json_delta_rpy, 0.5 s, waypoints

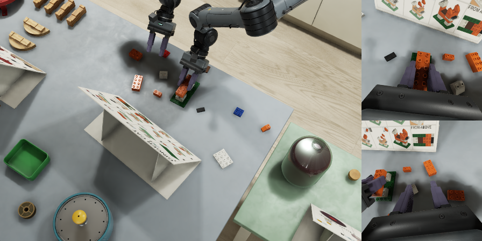R 433 -197 107, 69 12 -71, 17 -99 0, 42. L 475 -33 58, 69 2 -72, 3 -100 0, 31. Camera 1224 421 1484, -38 -24 -89, -54 84 0

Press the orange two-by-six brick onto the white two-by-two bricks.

{"right": {"position": {"x": 0.0, "y": 0.1, "z": 0.0}}, "left": {"position": {"x": 1.4, "y": 0.5, "z": -11.0}, "rotation": {"roll": -0.1, "pitch": 0.0, "yaw": -0.1}, "grip": 0.21}}
